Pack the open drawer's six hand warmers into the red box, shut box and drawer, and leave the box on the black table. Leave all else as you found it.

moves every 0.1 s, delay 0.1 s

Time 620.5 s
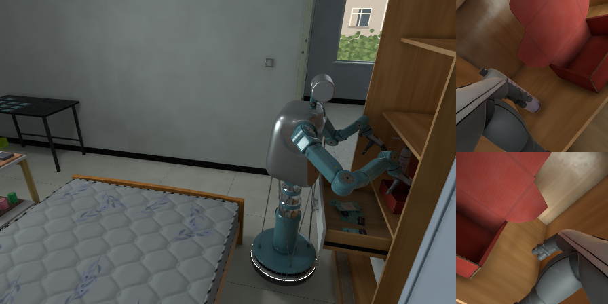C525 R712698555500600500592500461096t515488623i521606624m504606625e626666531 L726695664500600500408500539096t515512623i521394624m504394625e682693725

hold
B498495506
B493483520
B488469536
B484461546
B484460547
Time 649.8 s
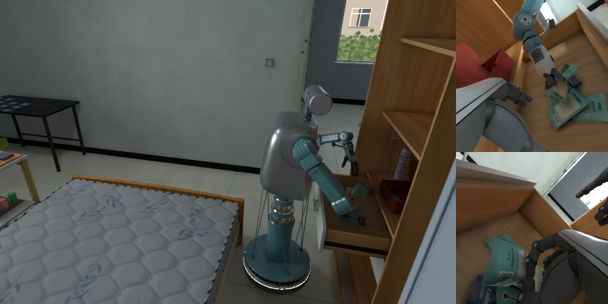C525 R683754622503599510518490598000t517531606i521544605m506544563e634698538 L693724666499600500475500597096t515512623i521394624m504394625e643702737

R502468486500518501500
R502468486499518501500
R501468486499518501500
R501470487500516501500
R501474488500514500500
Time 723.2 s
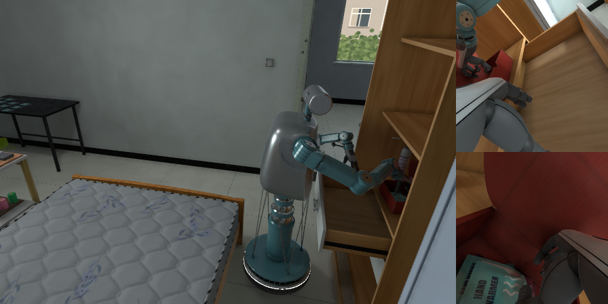C525 R744718592514599498596486477030t516516609i516579610m506543574e657677552 L693724666499600500475500597096t515512623i521394624m504394625e643702737

R494474499501516504500t498487516i499508515
R495476499501516504500t500492510
R496479499500514504500i501502502e508485511
R497485499500510502500t502499501e506487507
R498491499500507501500
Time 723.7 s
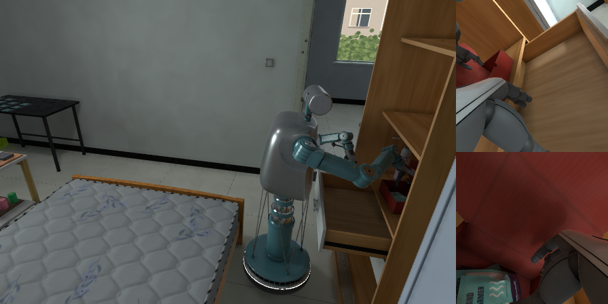C525 R741706592508600496588492454049t516503625i515590625m506543574e660670557 L693724666499600500475500597096t515512623i521394624m504394625e643702737

R499496499t500500499
hold
R500500500t499500500
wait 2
Rt500498500i500503500m500500504
Rt500494500i502508500m499505522
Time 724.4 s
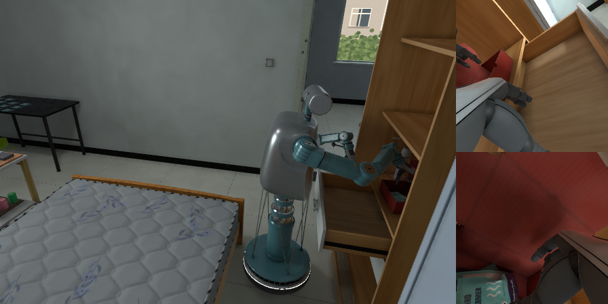C525 R741705592507600496587492451049t515503625i515591625m506543574e661670558 L693724666499600500475500597096t515512623i521394624m504394625e643702737

Rt500489500i504511500m498528544
Rt500487499i505509500m497552545
Ri504507499m498552528
Ri502504499m501534509
Rm501519500
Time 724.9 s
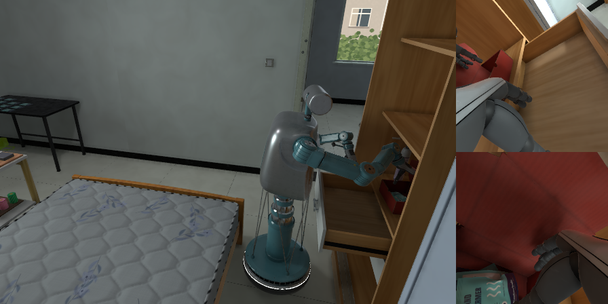C525 R741705592507600496587492451095t515489623i521604625m503593626e661670558 L693724666499600500475500597096t515512623i521394624m504394625e643702737

hold
Rt500499500
Le502493506
Le507480517
Le511471523
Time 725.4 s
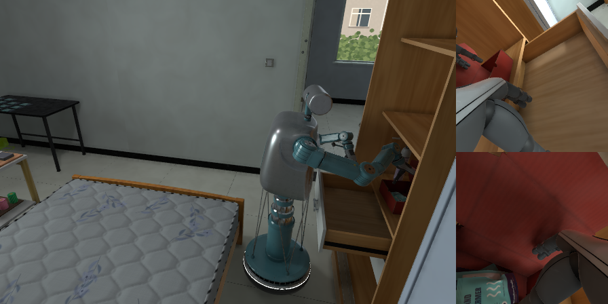C525 R741705592507600496587492451096t515487623i521606624m504606625e661670558 L693724666499600500475500597096t515512623i521394624m504394625e645698740

Le512467522
Le511467519
Le511469515
Le510471512
Le509473510
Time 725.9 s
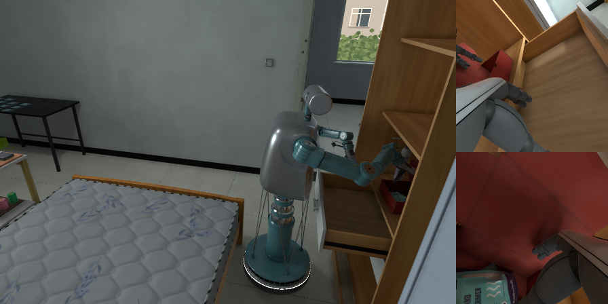C525 R741705592507600496587492451096t515488623i521606624m504606625e661670558 L693725666500600500475500597096t515512623i521394624m504394625e651681749

Le509475507
Le509477505
Le508479504
Le507481503
Le506483502
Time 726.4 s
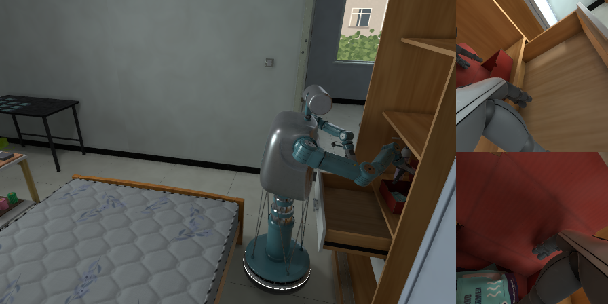C525 R741705592507600496587492451096t515488623i521606624m504606625e661670558 L693724666500600500474500597096t515512623i521394624m504394625e655669752

Le506484501
Le506484501
Le506485500
Le505486500
Le505486499
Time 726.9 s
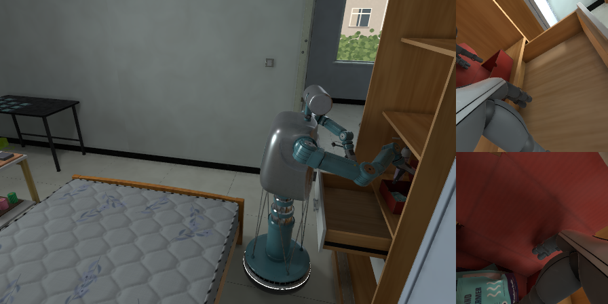C525 R741705592507600496587492451096t515488623i521606624m504606625e661670558 L693724666500600500474500597096t515512623i521394624m504394625e658661752

Le505486499
Le505487499
Le505487499
Rt500504501i500498501m500498500 Lt500498501i500502501m500502500e505487498
R499499499501501499500t500509501i500493501m500492500 L501499499499499500500t500493501i500507501m500508500
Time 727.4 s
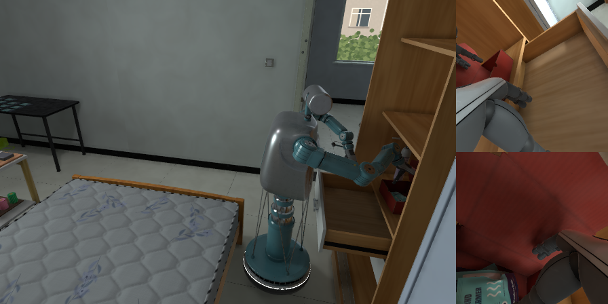C525 R741705592507600496587492451096t515488623i521606624m504606625e661670558 L693724666500600500474500597096t515512623i521394624m504394625e661654752

R497499497502501498500t500513501i500489501m500488500 L503498499497496500500t500489501i500511501m500512500
R496499496504501497500t500513501i500487500m500488500 L507497497494493501500t500487500i500513500m500512500
R495498495505501496500i500489500m500488500 L511495495491490502500t500488500i500511500m500512500
R493497493506502495500i500488500m500488500 L513494495489488503500t500488500i500511500m500512500
R491497492506503494500t500502498i500488500m500488500 L514494495488487503500t500495500i500503500m500502500
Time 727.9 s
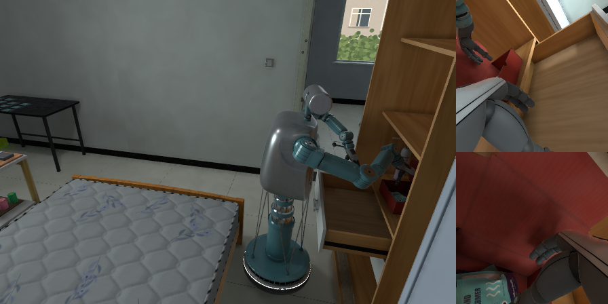C525 R739704590512599502585491449070t515504626i521589625m504590625e658673552 L697723664498599489463509592070t515496624i521411625m504410625e660654753

R490498491507503494500t500507499i500495500m500494500 L514494494487487503500t500484500i500510500m500505500
R490498491508503493500t500510500i500495500m500495500 L514494494487487503500t500497500i500503500m500504500
R490497490509503492500t500499500i500498500m500499500 L514494494488487503500t500490500i500507500
R490497490509503493500t500503500i500494500m500496500 L514494494488486502500t500504500i500499500
R492498489508504493500t500503500i500499500m500498500 L514494494488486502500
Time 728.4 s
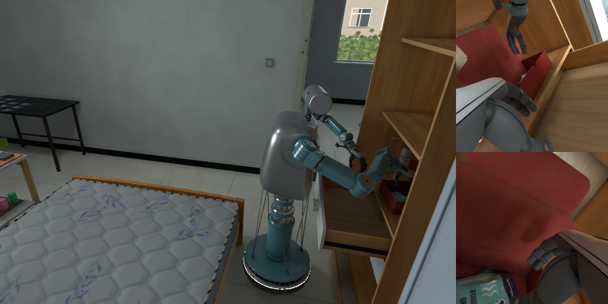C525 R734702586526595515581487442055t515510625i521579625m504580625e651679541 L704719659498594466441526576050t515484624i521420626m504418625e658656753

R494499489508504492500t500504500 L513495494487487503500
R496500489508503492500t500500499 L513495494487487503500t500502500
R497500488508503493500t500503500i500498500m500498500 L512494494488486503500
R497500488509503493500t500501500i501500500m499500500 L513494494488486503500
R498499488509503492500t500503500i500499500m500499500 L514494493487486503500
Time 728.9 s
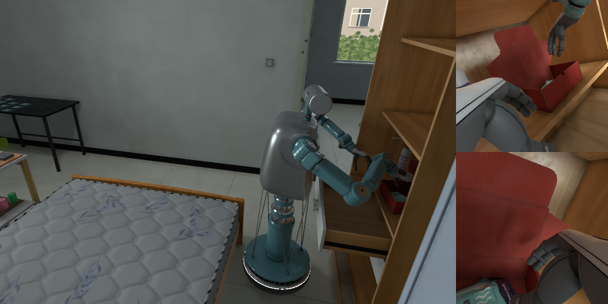C525 R732701580540588527575486435049t515513624i521577625m504578625e642685533 L711716655504584446423537552055t515488625i521418626m504418625e655666753

R498500488508503492500i500501500m500501500 L514494493487486503500
R498500488508504492500e485507488 L513495494487486503500
R498500489508504492500 L513495494488486502500
R499500488508503492500 L513494493488486502500
R499500488509503492500 L513494493487487502500e491532486
